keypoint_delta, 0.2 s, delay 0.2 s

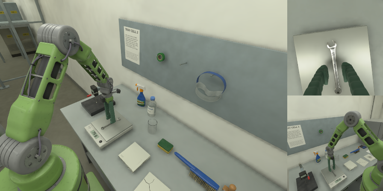R -233 776 777, 0 100 0, 68 0 -73, 36. Camera 883, 1 58 81, 100 -2 0

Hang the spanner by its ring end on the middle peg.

R500516498500501501500501501
